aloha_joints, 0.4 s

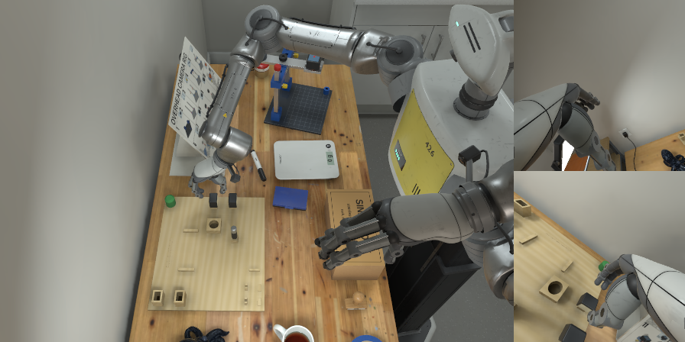R joints 67 58 -87 101 -135 59 -95, 596 -225 93, -11 2 -99, 98 -17 -11, 50, tips 13 18 134, 26 84 136, 7 84 136, -11 43 71. L joints 62 106 6 133 -87 88 -122, 384 288 659, 49 3 -87, -87 -1 -49, 104, tips 9 10 133, 25 -112 135, 6 -113 135, -11 -113 131. Torso joints 925. Base. Camera 571 541 1229, -9 -58 -81, -99 16 0
[1.078, 1.852, 0.098, 2.319, -1.516, 1.532, -2.131, 1.00, 0.009, 0.010, 0.133, 0.025, -0.112, 0.135, 0.006, -0.113, 0.135, -0.011, -0.113, 0.131, 1.176, 1.005, -1.524, 1.764, -2.348, 1.038, -1.661, 0.48, 0.013, 0.018, 0.134, 0.026, 0.084, 0.136, 0.007, 0.084, 0.136, -0.011, 0.043, 0.071, 0.925, 0.000, 0.000, 0.000]

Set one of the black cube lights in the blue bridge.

[1.077, 1.850, 0.100, 2.319, -1.516, 1.534, -2.131, 1.00, 0.009, 0.010, 0.133, 0.025, -0.112, 0.135, 0.006, -0.113, 0.135, -0.011, -0.113, 0.131, 1.134, 0.971, -1.533, 1.719, -2.395, 1.008, -1.646, 0.33, 0.015, 0.024, 0.134, 0.026, 0.075, 0.136, 0.007, 0.074, 0.136, -0.011, 0.043, 0.071, 0.925, 0.000, 0.000, 0.000]
